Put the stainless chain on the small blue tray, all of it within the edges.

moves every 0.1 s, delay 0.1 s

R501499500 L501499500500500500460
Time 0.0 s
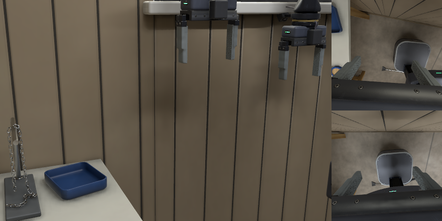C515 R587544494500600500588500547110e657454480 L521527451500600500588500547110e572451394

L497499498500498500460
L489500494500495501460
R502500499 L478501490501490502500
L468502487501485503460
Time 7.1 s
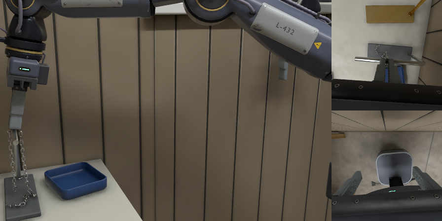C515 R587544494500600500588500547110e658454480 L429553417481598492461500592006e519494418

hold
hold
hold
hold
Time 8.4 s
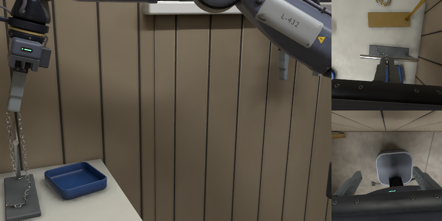C515 R587544494500600500588500547110e658454480 L429541417474596490462500592006e523486419

L506457502498500504500
L510458503498500502500
L515462506500500500500
L520468508502500497500
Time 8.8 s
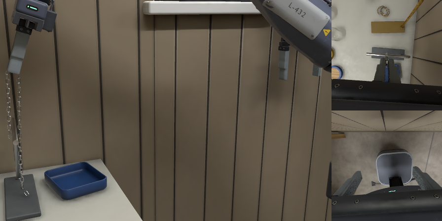C515 R587544494500600500588500547110e657454480 L432523418469594487462500592006e528480419

L525477511503500492500
L529485513504500489500
L531494514505500487500
L531498514505500487500
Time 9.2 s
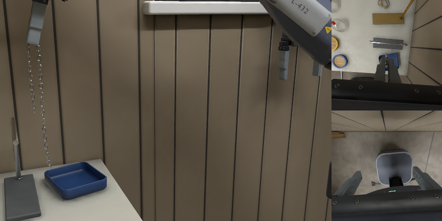C515 R587544494500600500588500547110e657454480 L442515423481598492462500592005e528479420

L527501512505500489500
L522502510504500491500
L517502507503500493500
L513501505502500495500
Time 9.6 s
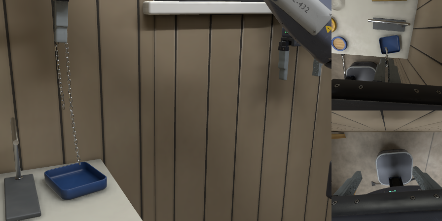C515 R587544494500600500588500547110e657454480 L452516428496600498462500592005e529478420

L508500502501500497500
hold
hold
hold
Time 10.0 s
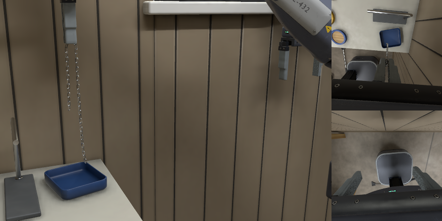C515 R587544494500600500588500547110e657454480 L454516429500600500462500592005e529478420

hold
hold
hold
L502498500
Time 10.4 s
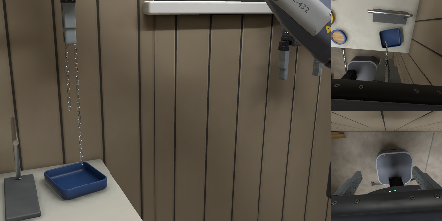C515 R587544494500600500588500547110e657454480 L454516429500600500462500592005e529478420

hold
hold
hold
hold
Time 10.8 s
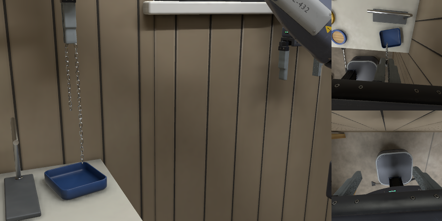C515 R587544494500600500588500547110e657454480 L454516429500600500462500592005e530478420

hold
hold
hold
hold
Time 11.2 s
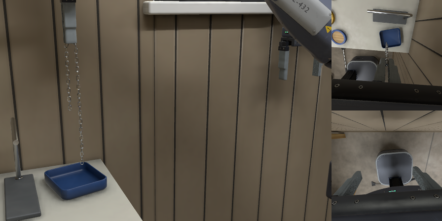C515 R587544494500600500588500547110e657454480 L454516429500600500462500592005e530478420

hold
hold
hold
hold
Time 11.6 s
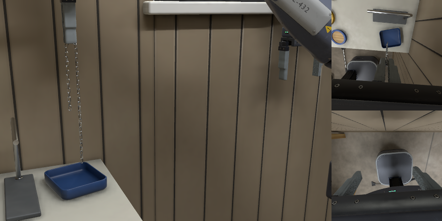C515 R587544494500600500588500547110e657454480 L454516429500600500462500592005e530478420

hold
hold
hold
hold
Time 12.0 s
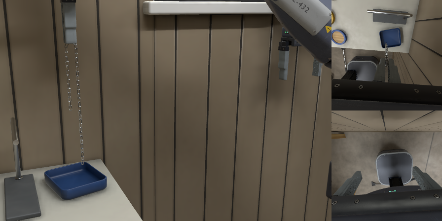C515 R587544494500600500588500547110e657454480 L454516429500600500462500592005e530478420

hold
hold
hold
hold
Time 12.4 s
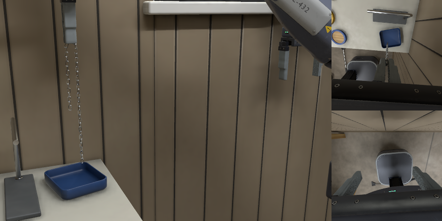C515 R587544494500600500588500547110e657454480 L454516429500600500462500592005e530478420

hold
hold
hold
hold
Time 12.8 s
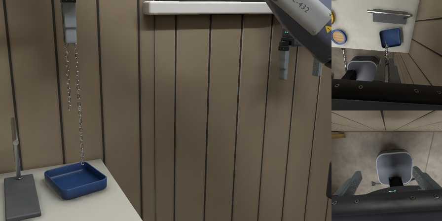C515 R587544494500600500588500547110e657454480 L454516429500600500462500592005e530478420

hold
hold
hold
hold
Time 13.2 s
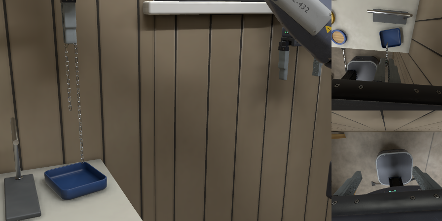C515 R587544494500600500588500547110e657454480 L454516429500600500462500592005e530478420

hold
hold
hold
hold
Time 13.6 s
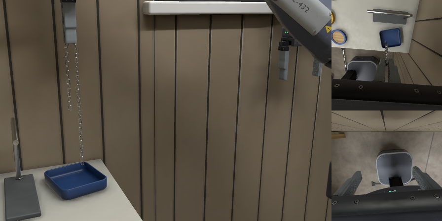C515 R587544494500600500588500547110e657454480 L454516429500600500462500592005e530478420

hold
hold
hold
hold
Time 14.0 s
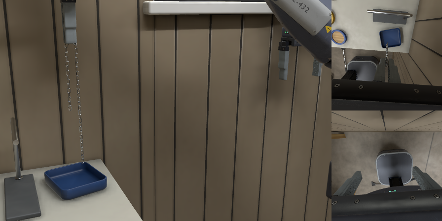C515 R587544494500600500588500547110e657454480 L454516429500600500462500592005e530478420

hold
hold
hold
hold
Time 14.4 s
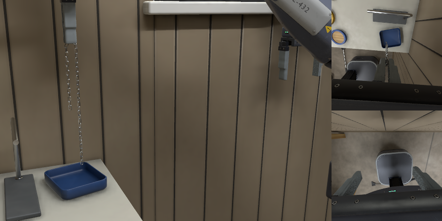C515 R587544494500600500588500547110e657454480 L454516429500600500462500592005e530478420

hold
hold
hold
hold
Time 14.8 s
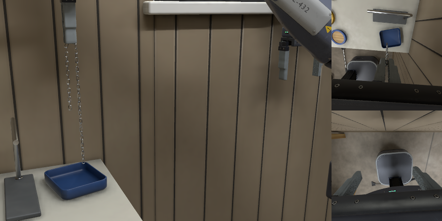C515 R587544494500600500588500547110e657454480 L454516429500600500462500592005e530478420

hold
hold
hold
hold
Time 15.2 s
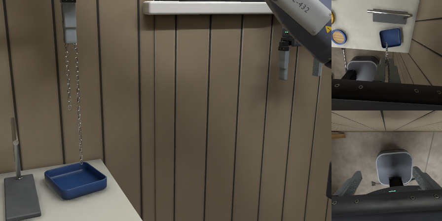C515 R587544494500600500588500547110e657454480 L454516429500600500462500592005e530478420

hold
hold
hold
hold
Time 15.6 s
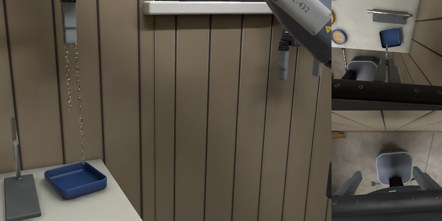C515 R587544494500600500588500547110e657454480 L454516429500600500462500592005e530478420

hold
hold
hold
hold
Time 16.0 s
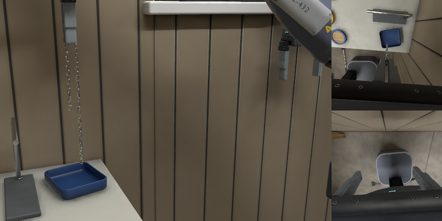C515 R587544494500600500588500547110e657454480 L454516429500600500462500592005e530478420

hold
hold
hold
hold
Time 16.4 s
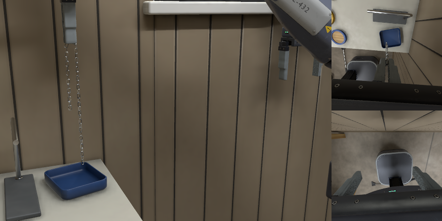C515 R587544494500600500588500547110e657454480 L454516429500600500462500592005e530478420

hold
L501506499
L501514499
L501522499
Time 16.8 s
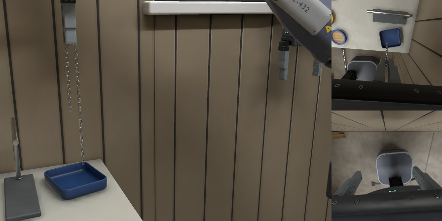C515 R587544494500600500588500547110e657454480 L454518429500600500462500592005e530477419

L501528499
L500531500
L499532501
L499532502
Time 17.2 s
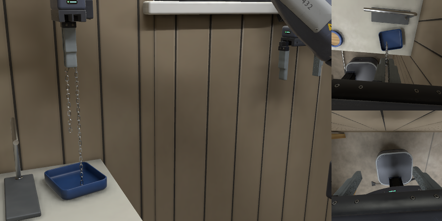C515 R587544494500600500588500547110e657454480 L453530429500600500462500592005e531475419

L499532502
L498530503
L498531504
L499531504
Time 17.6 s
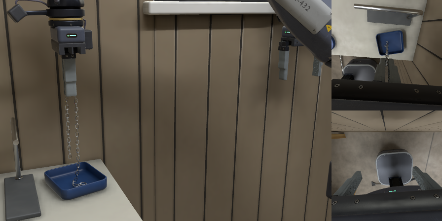C515 R587544494500600500588500547110e657454480 L452545431500600500462500592005e529478421

L499531504
L498532504
L498531504
L498531504
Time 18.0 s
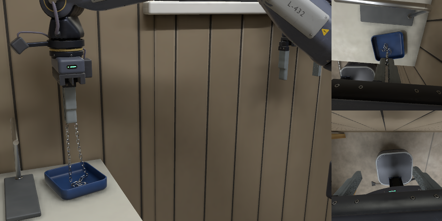C515 R587544494500600500588500547110e657454480 L451559432500600500462500592005e526482422

L498530504
L499531504
L499531504
L498531503
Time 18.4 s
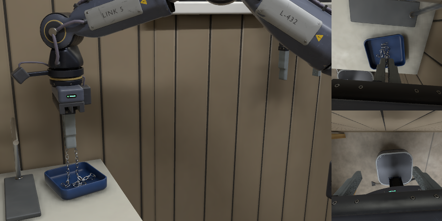C515 R587544494500600500588500547110e658454480 L450573434500600500462500592005e523488424

L498529503501499500500
L499523503
L500515502
L500507501
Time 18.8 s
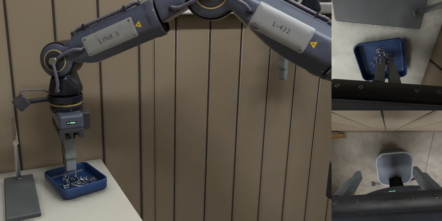C515 R587544494500600500588500547110e658454480 L448584436500600500461500592005e520494425

hold
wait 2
L502500499500500500522
hold
hold
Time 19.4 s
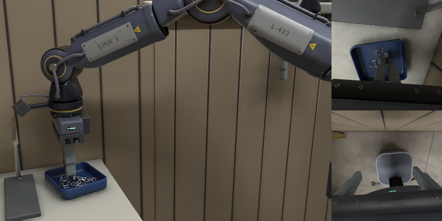C515 R587544494500600500588500547110e657454480 L448585436500600500461499592005e520495425

hold
hold
hold
L501497500
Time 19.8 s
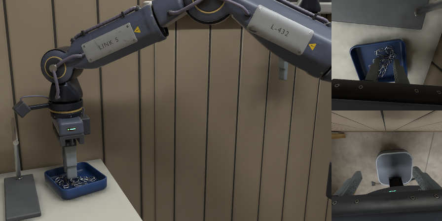C515 R587544494500600500588500547110e657454480 L448586436500600500461500592027e520495425

L501491500
L501482499500501500532
L502471498
L503463496
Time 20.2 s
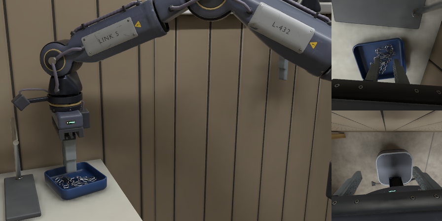C515 R587544494500600500588500547110e658454480 L448579436500600500462500592027e521492425

L505459492
L506457489
L506459488
L505462489
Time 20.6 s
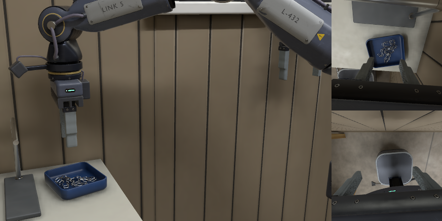C515 R587544494500600500588500547110e657454480 L450562432500600500462500592059e526483422

L504471491
L504480494
L503490496
hold
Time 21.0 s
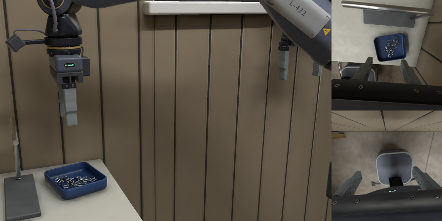C515 R587544494500600500588500547110e657454480 L451553429500600500462500592059e528480420

hold
L501499500
hold
hold
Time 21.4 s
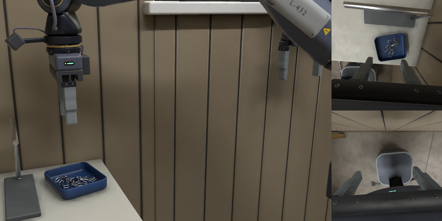C515 R587544494500600500588500547110e657454480 L451553429500600500462500592059e528480420

hold
hold
hold
hold
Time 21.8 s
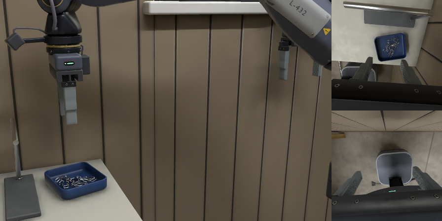C515 R587544494500600500588500547110e657454480 L451553429500600500462500592059e528480420

done
